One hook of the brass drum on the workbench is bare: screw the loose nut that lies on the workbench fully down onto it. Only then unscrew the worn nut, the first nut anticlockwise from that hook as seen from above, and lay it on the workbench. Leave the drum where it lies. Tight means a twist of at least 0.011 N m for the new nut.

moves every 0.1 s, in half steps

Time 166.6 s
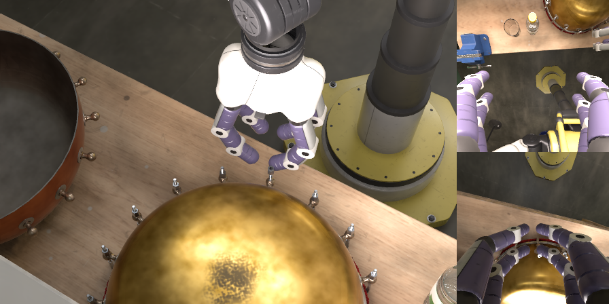C561 R512748395500600499596500471014t530480735i529520734m471521735r471480735e448654494 L608676372500600500419500558202t529617735i529383735m471383735r471617735e721627379

R541500495m500496499e524492481
R576500477m500500499e549490456
R544500475m500501500e536496466
R487500482e506504491
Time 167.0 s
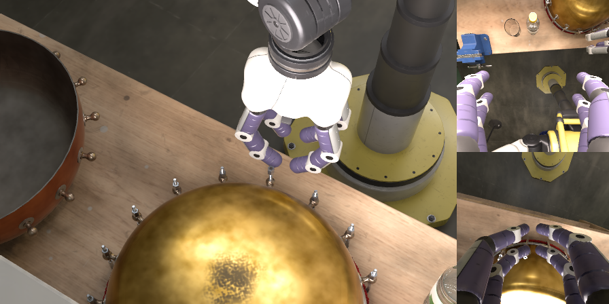C561 R522748392499600501596501471014t530480735i529520734m471519734r471480735e455652488 L609676372500600500419500558202t529617735i529383735m471383735r471617735e720626380

R464502479e492512500
R473500468m500501500e499512493
R480500478e497508497
R479500499e489502511
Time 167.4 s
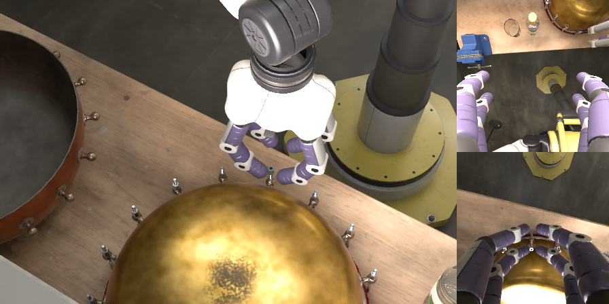C561 R516748387500600501596500471014t530480735i529520734m471520734r471480735e454655487 L608676372500600500419500559202t529617735i529383735m471383735r471617735e721627379

R486498520e485494519
R500500528
R497498528m500498500
R488500527m500497500
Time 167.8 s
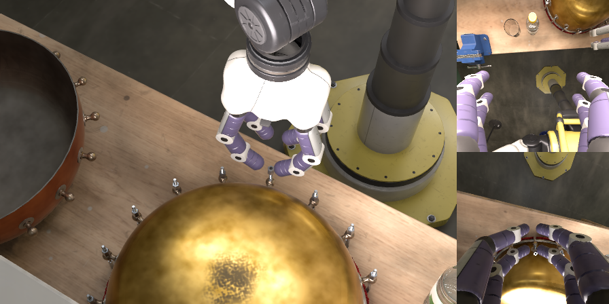C561 R515748392500600500596500471014t530480735i529520734m471522735r471480735e451654491 L608676372500600500419500559202t529617735i529383735m471383735r471617735e721627379

R483498523
R493500516m500496499
R538500495e524492481
R573502477m500500499e550492454
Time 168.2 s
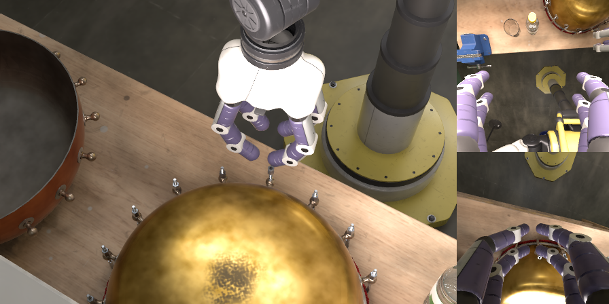C561 R515748395501600499596499471014t530480735i529520734m471518734r471480735e449653493 L608676373500600500419500559202t529617735i529383735m471383735r471617735e721627379

R542500474m500501500e536498466
R487500482e506504491
R463500478
R476500468
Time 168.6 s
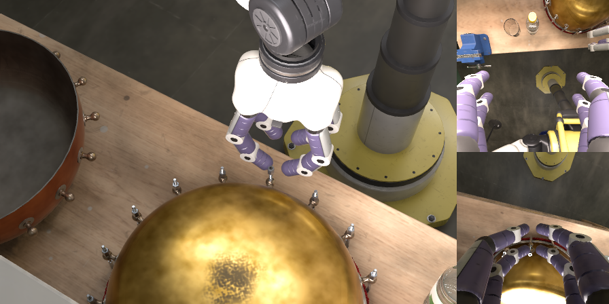C561 R517747390500600501596500471014t530480735i529520734m471519734r471480735e454653488 L608676373500600500419500559202t529617735i529383735m471383735r471617735e721627379

R483502478 L503502497
R477500500
R483498520
R500498528e487486521
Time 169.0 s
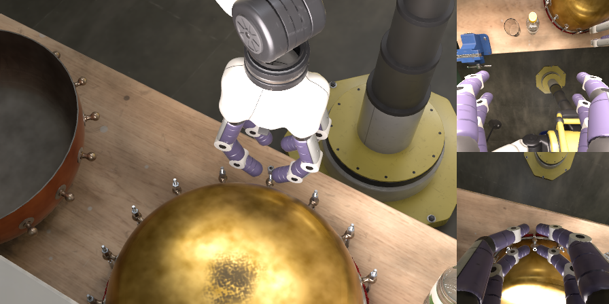C561 R514747389500600500596500471014t530480735i529520734m471522735r471480735e452655489 L608676373500600500419500558202t529617735i529383735m471383735r471617735e721627379

R497500528
R486500526m500497499
R483500523
R494500514m500497499
